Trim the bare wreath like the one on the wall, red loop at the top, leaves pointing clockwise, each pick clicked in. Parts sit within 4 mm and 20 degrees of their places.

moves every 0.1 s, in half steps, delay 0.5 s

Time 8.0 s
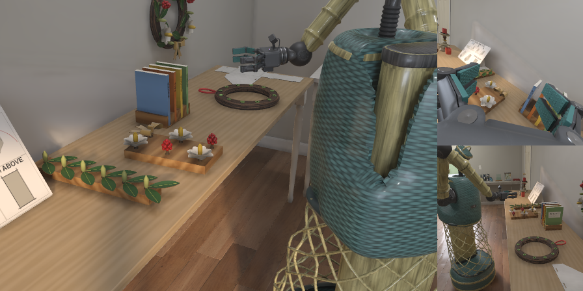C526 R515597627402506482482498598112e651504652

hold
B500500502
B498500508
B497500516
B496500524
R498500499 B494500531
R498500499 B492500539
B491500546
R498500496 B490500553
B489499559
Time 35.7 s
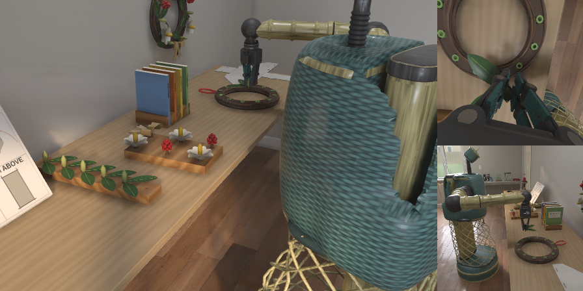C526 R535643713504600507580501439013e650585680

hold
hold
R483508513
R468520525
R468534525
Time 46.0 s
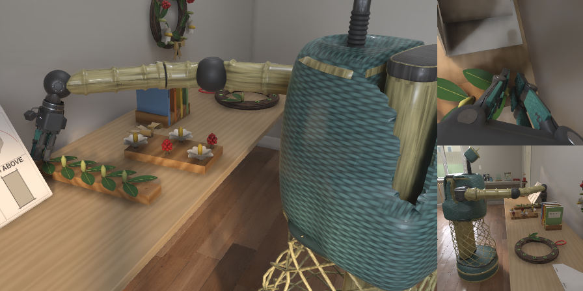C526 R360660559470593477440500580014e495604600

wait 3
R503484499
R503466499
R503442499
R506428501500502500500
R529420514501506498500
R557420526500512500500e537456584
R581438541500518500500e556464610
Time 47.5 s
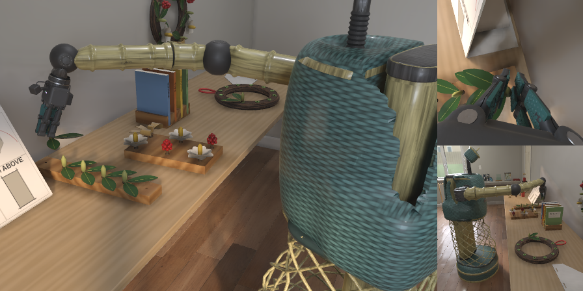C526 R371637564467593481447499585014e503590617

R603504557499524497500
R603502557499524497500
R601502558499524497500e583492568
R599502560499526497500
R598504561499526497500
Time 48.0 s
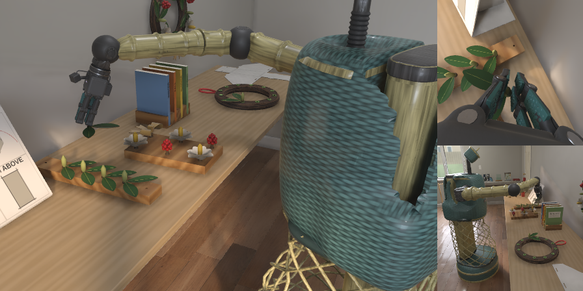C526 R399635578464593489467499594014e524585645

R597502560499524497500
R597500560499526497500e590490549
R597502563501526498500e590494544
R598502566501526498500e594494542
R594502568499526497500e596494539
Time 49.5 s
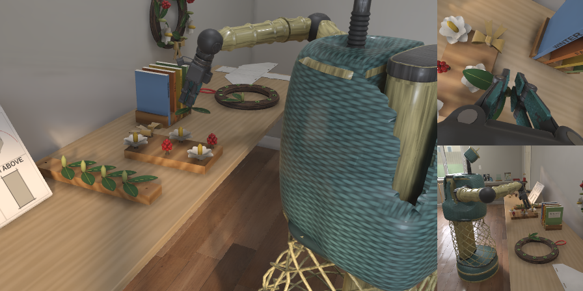C526 R476635630466593514538500592014e601579682

R581502579501528498500e590512492
R580502580501530498500e589512490
R580500583501530498500
R577500584500530500500
R575500584500530500500
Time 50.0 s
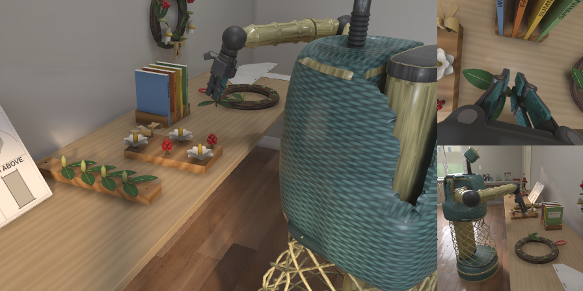C526 R500635652471593522561500579014e629581683

R573498588501530498500
R571498587501528498500e561516482
R570500588501530498500e558518482
R570502591501530498500e554516482
R568498592500530500500
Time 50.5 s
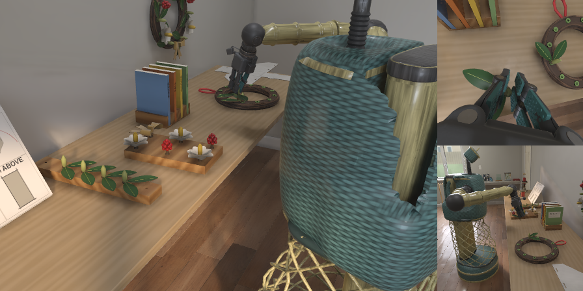C526 R519635672477593528579500562014e648584680

R563498591500530500500
R560498592501530498500
R557500594501530498500
R555500593503530499500
R547500576503524499500
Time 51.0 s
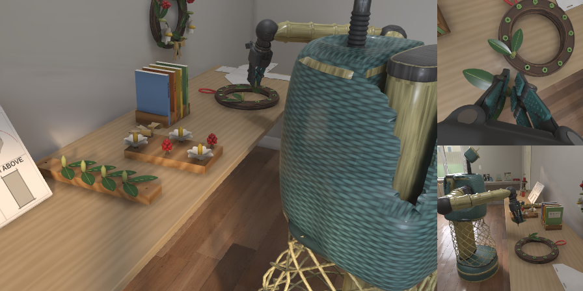C526 R541635700487594533594500535014e669588674

R533500553501518498500
R514500527
hold
hold
hold
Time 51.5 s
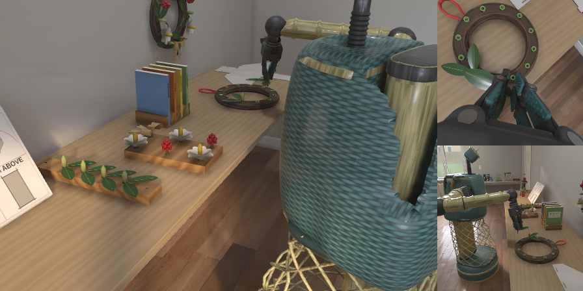C526 R557635724497594535600500509014e674589671

hold
hold
hold
R498498496
hold
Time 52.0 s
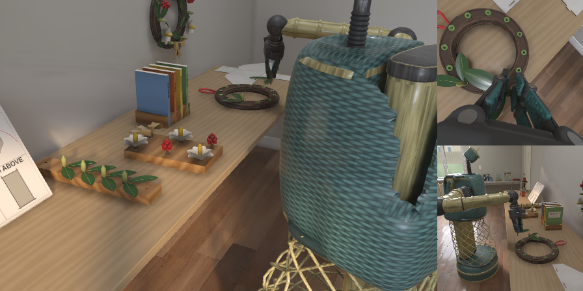C526 R559636728499594535600499505014e674589671

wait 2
R499524502501500503500
R498548503e506520499
R501558503
R500552500499502502500
R498542499
R498534499
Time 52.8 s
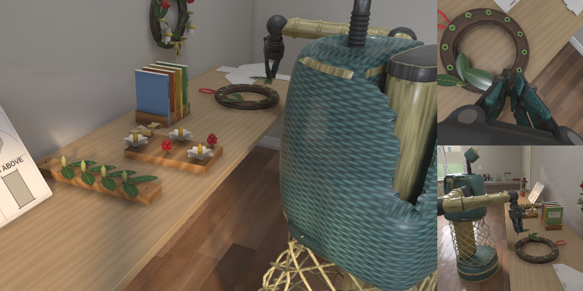C526 R558636727499594535600499506014e674589671

R500532500
R501530498
R499528497
R499526497
R498524499
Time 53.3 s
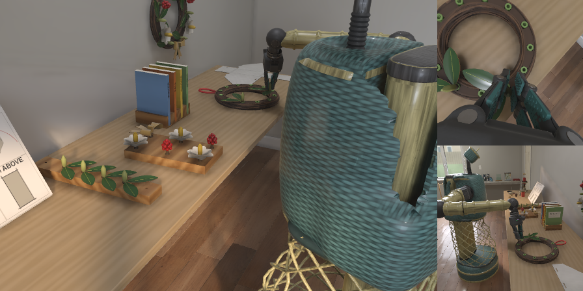C526 R558651728498594535600501505014e675593671

R500518500
R500512500
R498510499
R498502499
R498492499
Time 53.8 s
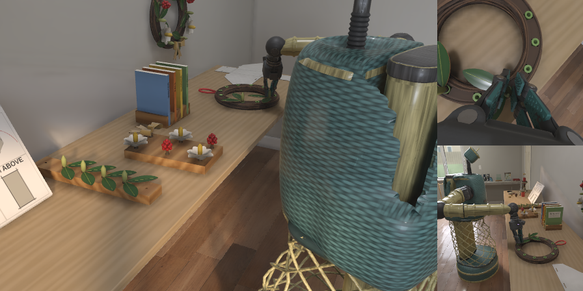C526 R558658728498594535600501505014e674594671

R498490499
hold
hold
hold
R501498498502500501524
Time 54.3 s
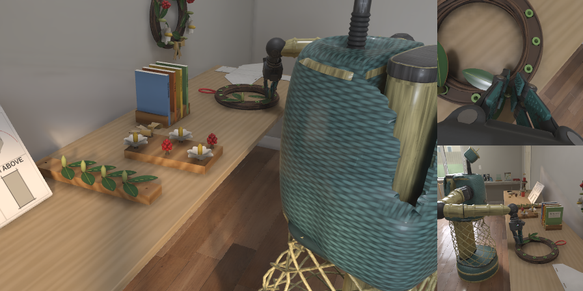C526 R558659728497594535600501505014e675594671

hold
R501498498
R500496500
R500480500
R496460495500498500500
R483438475500496500500
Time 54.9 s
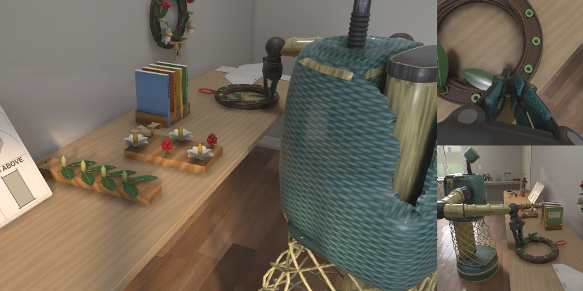C526 R558658728498594535600501505015e674594671

R465428454500494500500
R445446433501490498500e474486512
R433472418501486498500e463496517
R427492410500484500500
R427498410500484500500
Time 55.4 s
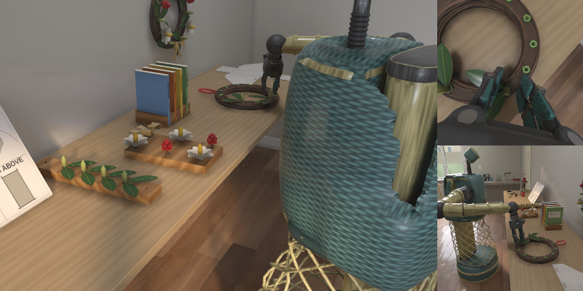C526 R558652727497594535600501505038e675592671

R425500408500486500500
R424500410498486499500
R423500412498484499500
R422500414500484500500e423492521
R420498412499486502500e422496520
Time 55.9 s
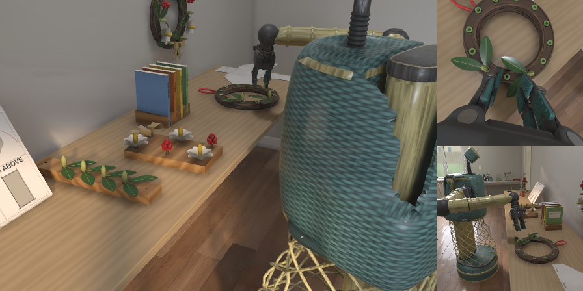C526 R542642707493593535599501517038e665589675

R422500414499486502500e417492516
R421500415500484500500e413486514
R421500415500484500500e408488511
R418498416500486500500e405490509
R420498417499486502500e399494503
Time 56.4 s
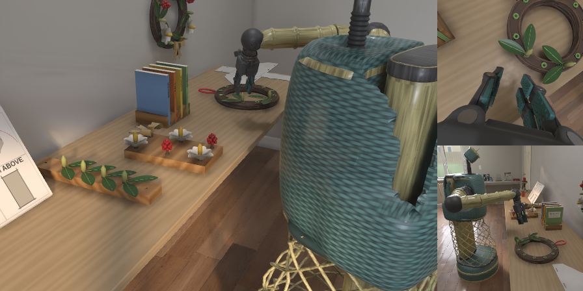C526 R523642686489593534596500529038e649586680

R420500417499486502500e400492499
R420500417500486500500e399492496
R417498418500484500500e393494490
R416500419500484500500
R418500420501486503500
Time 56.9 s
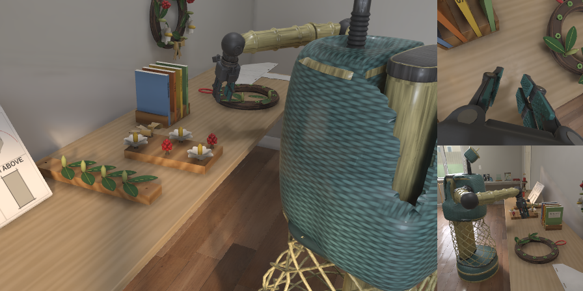C526 R499642660484593532590501543038e619583684

R416498419501486503500
R415498421499486502500e398500471
R415500421500486500500e400502468
R417500422500486500500e402504465
R414498423501484503500
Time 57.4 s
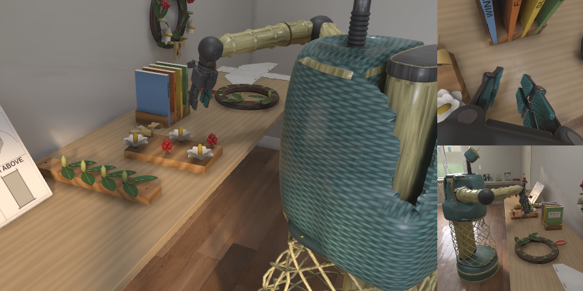C526 R477643638480593530584500555038e590580680

R414500423501484503500
R413502424499486502500
R413500424499486502500e411506447
R413500424502486501500e413508443
R412500426502486501500e417510441
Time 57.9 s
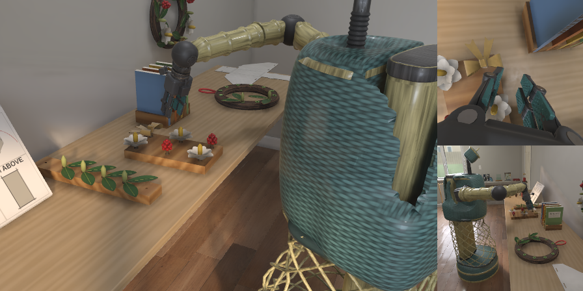C526 R453642616476593527576500565038e562580671

R409498427499486502500
R411500428499486502500
R411498428501486503500
R408498428501486503500
R408500428501486503500
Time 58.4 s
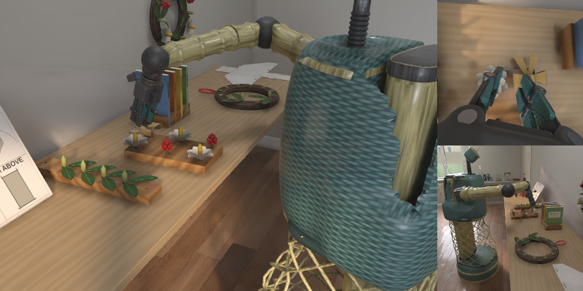C526 R430642595472593524566500575038e537581655

R409500431501486503500
R409502431501486503500e437518416
R409506431501486503500e441526414
R411516435499486502500e446526412
R433524453501490503500
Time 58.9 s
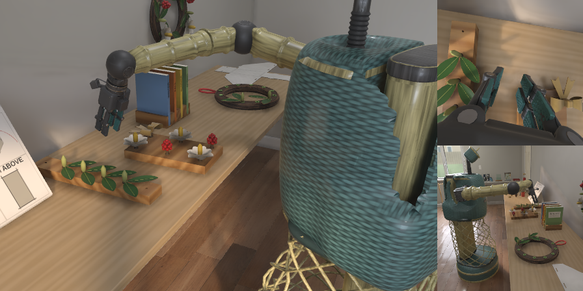C526 R405642575469593520556500583038e516582635

R459530472501494503500
R481520488
hold
hold
hold
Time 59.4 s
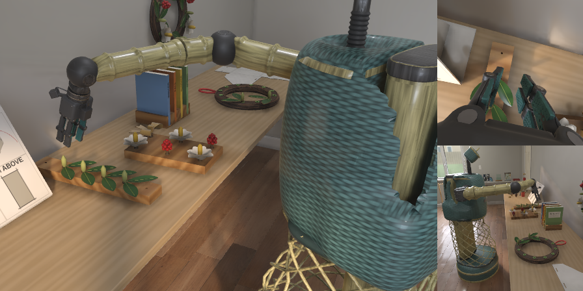C526 R381645556467593516545501589038e501587612

hold
hold
R501500503
R501500506
hold
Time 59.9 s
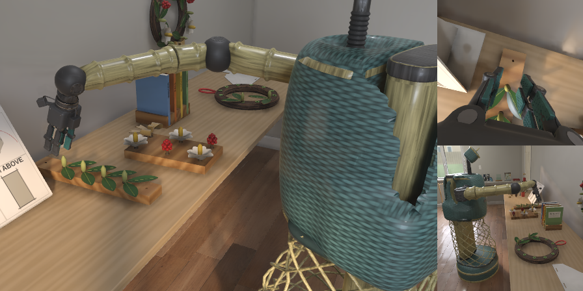C526 R377648554466593516544501590038e499589609

R501500503
hold
hold
R499518497
R500536496
R500546496
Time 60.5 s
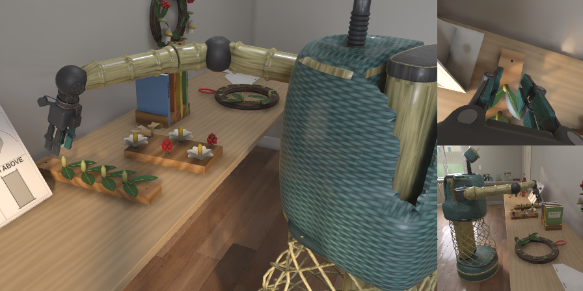C526 R377648555466593516544501590038e499589610

R499544497502500501500
R501532498
R501516498
R500506500
hold
hold
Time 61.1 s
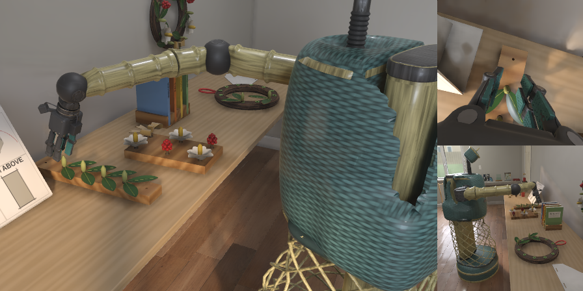C526 R377656554466593516544501590038e499593609

R500498500500500500462
hold
hold
hold
hold
